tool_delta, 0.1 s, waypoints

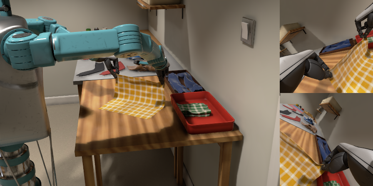R 87 478 1357, 2 97 25, 44 -24 86, 0, tips 13 41 125, 16 52 126, 6 45 63. L -132 476 1466, 32 95 -2, -67 21 -71, 0, tips 15 -39 126, 16 -53 126, 7 -45 63. Base. Camera 603, -1 37 93, 100 3 0

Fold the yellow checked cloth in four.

R500501501499499500501t503513496i502488496m500500500 L499499503500500500501t501486495i502513495m500500500 B500500500
